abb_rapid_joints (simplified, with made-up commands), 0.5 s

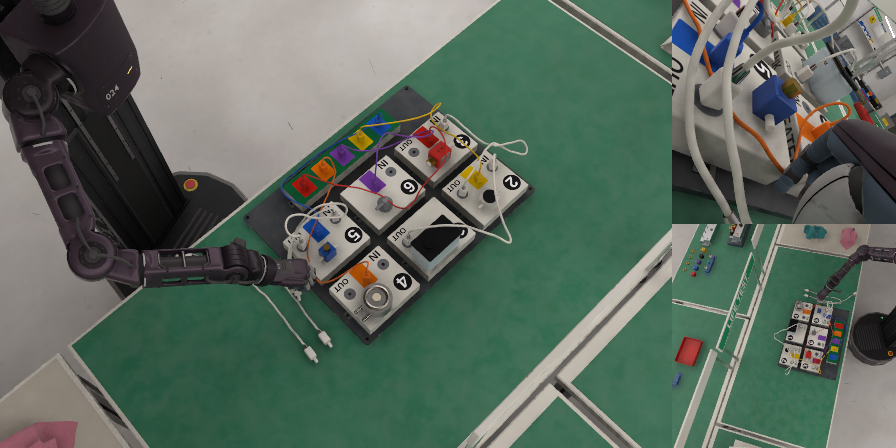R joints 58 41 -83 77 57 -23 2, 598 -139 39, 24 0 -97, 72 67 18, 15, tips 12 20 104, 13 59 105, 5 37 63, -8 34 55, -18 33 50. Torso joints 736. Base. Camera 990 -573 1486, -25 37 -90, 89 46 -5
MoveAbsJ [57.6,40.5,-83.4,76.8,56.8,-22.8,2.4], v10, fine, tool0;
g_MoveTo 15.4;
Set_thumb [12.0,19.8,104.4];
Set_index [12.7,58.5,105.4];
Set_middle [5.3,37.1,62.8];
Set_ring [-8.3,33.7,55.3];
Set_little [-17.6,32.5,49.7];
Set_torso [736.0];
Set_base [0.0,0.0,0.0];

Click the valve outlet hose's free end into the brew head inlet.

MoveAbsJ [58.7,42.0,-85.0,79.0,58.3,-27.6,1.5], v40, fine, tool0;
g_MoveTo 15.3;
Set_thumb [12.3,19.8,104.4];
Set_index [13.1,58.1,105.5];
Set_middle [5.3,37.1,62.7];
Set_ring [-8.4,33.7,55.4];
Set_little [-17.3,32.6,49.7];
